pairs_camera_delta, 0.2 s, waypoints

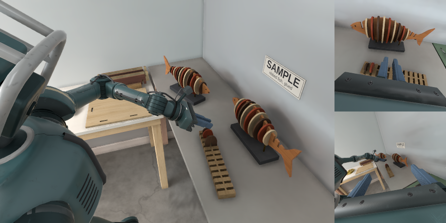R 161 271 227, 16 -54 83, 99 5 -16, 110. L 148 43 802, 88 32 37, 12 59 -80, 13. Base. Camera 681, -8 -80 -60

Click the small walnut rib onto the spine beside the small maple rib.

R: position x=+0 y=+0 z=+0 | L: position x=-16 y=+24 z=+28 rotation rx=+0.1 ry=+1.1 rz=+0.9 | base forward=+0 left=+0 turn_left=+0.0
